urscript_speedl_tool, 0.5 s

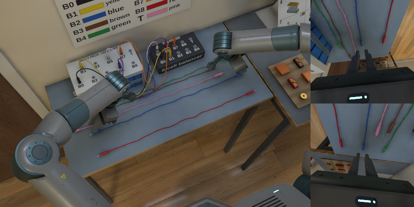R 328 1035 677, 45 87 19, -39 0 92, 19. L -261 1035 423, -45 87 -19, 41 1 -91, 19. Base. Camera 1101, -2 89 45, 100 3 0

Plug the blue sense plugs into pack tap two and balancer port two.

speedl(in_tool([0.000, 0.001, 0.004, 0.00, 0.00, 0.00]), a=5) # right
rq_move(217) # right
speedl(in_tool([0.002, 0.001, 0.003, 0.01, 0.00, 0.01]), a=5) # left
rq_move(217) # left
set_base([0.000, 0.000, 0.000])
